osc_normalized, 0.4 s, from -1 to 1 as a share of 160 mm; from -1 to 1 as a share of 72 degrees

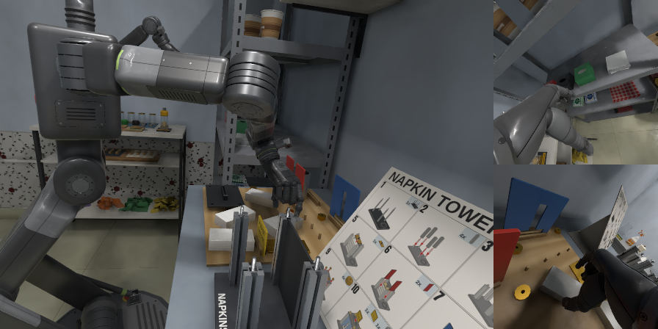R 473 -329 73, 2 -14 -99, 16 -98 14, 44, tips 15 6 124, 15 88 125, 6 43 74, -10 41 66, -21 39 60. L 341 427 399, 0 0 -100, -100 0 0, 96, tips 15 12 123, 21 -106 124, 4 -106 125, -13 -107 122, -28 -104 102. Base. Camera 39 -859 399, 46 83 -30, 88 -46 9

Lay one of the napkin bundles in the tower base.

[0.001, 0.002, -0.010, -0.002, 0.002, -0.003, 0.08, 0.000, 0.000, 0.000, 0.000, 0.000, 0.000, 0.000, 0.000, 0.000, 0.000, 0.000, 0.000, 0.000, 0.000, 0.000, -0.003, -0.003, 0.002, 0.000, 0.000, 0.000, -1.00, 0.000, 0.000, 0.000, 0.000, 0.000, 0.000, 0.000, 0.000, 0.000, 0.000, 0.000, 0.000, 0.000, 0.000, 0.000, 0.000, 0.000, 0.000]
